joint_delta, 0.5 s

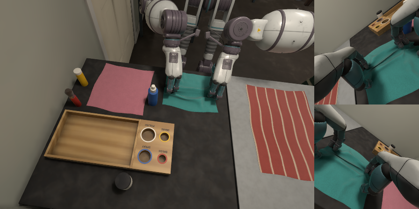R joints 11 16 -18 127 5 -80 16, 510 -113 28, -1 1 -100, 99 17 0, 43, tips 22 26 153, 30 90 154, 5 90 154. L joints 64 43 -89 127 11 -86 91, 498 67 30, 0 1 -100, -100 -6 0, 44, tips 21 -26 153, 30 -90 155, 6 -90 154. Torso joints 524. Base. Camera 970 -109 625, -49 -7 -87, -21 98 4

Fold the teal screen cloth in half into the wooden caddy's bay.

R546490500487519440495535t500481500i500519500m500518500 L530502518488572511478535t500518500i500482500m500481500
